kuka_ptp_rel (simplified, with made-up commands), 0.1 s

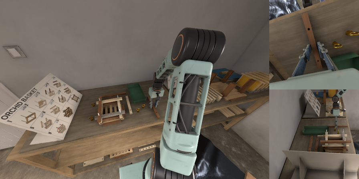R joints 28 28 10 111 -7 41 -14, 457 -148 37, 0 1 -100, -1 100 1, 30. Torso joints 304. Base. Camera 3 116 630, 75 -17 -64, -22 -98 0

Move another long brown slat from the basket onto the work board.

GRIP(33.9)
